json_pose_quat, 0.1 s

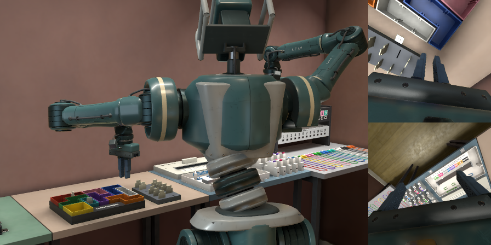R 385 -288 317, 0 0 -100, 0 100 0, 110. L 439 272 78, 0 0 -100, 73 68 0, 16. Base. Camera -1175 444 516, 96 -24 -15, -24 -97 0
{"right": {"position": [0.385, -0.288, 0.317], "rotation": [0.000, 0.000, 1.000, 0.000], "gripper": 0.110}, "left": {"position": [0.439, 0.272, 0.078], "rotation": [0.001, -0.400, -0.917, -0.001], "gripper": 0.016}, "base": [0.000, 0.000, 0.000]}

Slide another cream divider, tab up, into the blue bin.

{"left": {"position": [0.456, 0.232, 0.077], "rotation": [0.001, -0.515, -0.857, -0.002]}}
